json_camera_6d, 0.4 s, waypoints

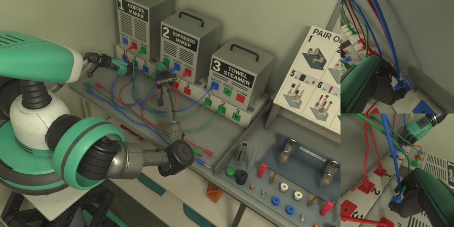R 3 -183 1386, 57 -18 80, -80 -34 49, 11, tips 15 28 125, 15 66 126, 6 43 74, -10 40 66, -22 39 59. L -217 -243 1566, 41 -31 86, -73 -67 10, 13, tips 15 -27 124, 15 -66 125, 6 -44 74, -10 -40 66, -21 -39 59. Base. Camera 983, 4 -71 -71
{"right": {"position": [0.003, -0.183, 1.386], "rotation": [-0.188, 0.922, 0.338, -0.801, -0.343, 0.490], "gripper": 0.011, "thumb": [0.015, 0.028, 0.125], "index": [0.015, 0.066, 0.126], "middle": [0.006, 0.043, 0.074], "ring": [-0.010, 0.040, 0.066], "little": [-0.022, 0.039, 0.059]}, "left": {"position": [-0.217, -0.243, 1.566], "rotation": [-0.542, 0.671, 0.507, -0.733, -0.672, 0.105], "gripper": 0.013, "thumb": [0.015, -0.027, 0.124], "index": [0.015, -0.066, 0.125], "middle": [0.006, -0.044, 0.074], "ring": [-0.010, -0.040, 0.066], "little": [-0.021, -0.039, 0.059]}, "base": [0.000, 0.000, 0.000]}

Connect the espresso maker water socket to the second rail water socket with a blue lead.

{"right": {"position": [-0.002, -0.190, 1.379], "rotation": [-0.165, 0.924, 0.344, -0.834, -0.317, 0.451], "gripper": 0.000, "thumb": [0.015, 0.037, 0.125], "index": [0.016, 0.056, 0.126], "middle": [0.006, 0.043, 0.075], "ring": [-0.010, 0.040, 0.066], "little": [-0.021, 0.039, 0.058]}, "left": {"position": [-0.216, -0.243, 1.565], "rotation": [-0.541, 0.671, 0.507, -0.734, -0.671, 0.105], "gripper": 0.004, "thumb": [0.015, -0.034, 0.124], "index": [0.015, -0.060, 0.125], "middle": [0.006, -0.043, 0.074], "ring": [-0.010, -0.041, 0.066], "little": [-0.021, -0.039, 0.059]}, "base": [0.000, 0.000, 0.000]}
